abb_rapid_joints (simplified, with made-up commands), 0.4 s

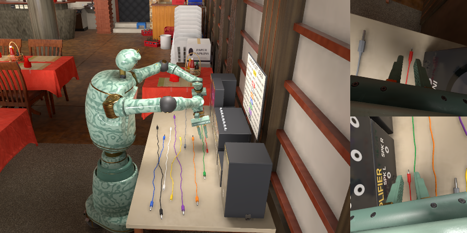R joints 113 13 -114 79 -133 108 -65, 606 -153 107, 22 -44 -87, -97 -14 -18, 24. L joints 117 49 -126 79 -130 88 -82, 604 473 89, 15 46 -88, 99 -3 15, 24. Torso joints 249. Base. Camera 512 -1773 1013, -4 90 -43, 100 5 0
T_ROB_R: MoveAbsJ [112.7,13.4,-114.3,78.8,-132.8,107.5,-65.1], v10, fine, tool0;
T_ROB_R: g_MoveTo 24.0;
T_ROB_L: MoveAbsJ [116.9,48.8,-125.9,78.7,-130.3,88.2,-81.7], v10, fine, tool0;
T_ROB_L: g_MoveTo 24.0;
Set_torso [249.3];
Set_base [0.0,0.0,0.0];

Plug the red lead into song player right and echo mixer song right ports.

T_ROB_R: MoveAbsJ [106.8,7.4,-117.1,66.9,-134.1,108.1,-60.8], v150, fine, tool0;
T_ROB_L: MoveAbsJ [112.3,45.9,-125.7,72.4,-131.3,85.5,-78.9], v80, fine, tool0;
Set_base [0.0,0.1,0.0];
